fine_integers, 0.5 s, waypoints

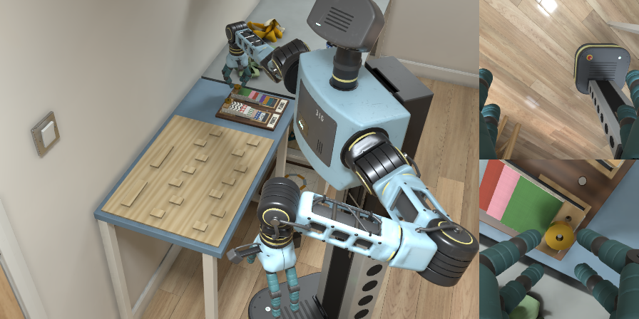R 41 -757 66, -1 0 -100, 99 -16 -1, 30, tips 18 -23 131, 19 23 131, -19 23 131, -19 -23 131. L 384 369 397, 0 0 -100, 0 -100 0, 112, tips 19 66 131, 19 -66 131, -19 -66 131, -19 66 131. Base. Camera 676 936 1288, -27 -69 -67, -94 35 2
4079,-75679,6632,-23946,-20318,101,2982,1831,-2298,13096,1857,2305,13103,-1857,2265,13105,-1857,-2291,13113,38374,36886,39686,31410,0,-35,11170,1857,6608,13105,1857,-6612,13102,-1857,-6612,13102,-1857,6610,13103,0,0,0

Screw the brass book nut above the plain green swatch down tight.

5891,-74773,6217,-8058,-30363,53,2731,1832,-2047,13098,1857,2046,13102,-1857,2028,13109,-1857,-2042,13110,38374,36908,39683,31406,0,-21,11170,1857,6608,13105,1857,-6612,13102,-1857,-6612,13102,-1857,6609,13103,-11,-1,-2
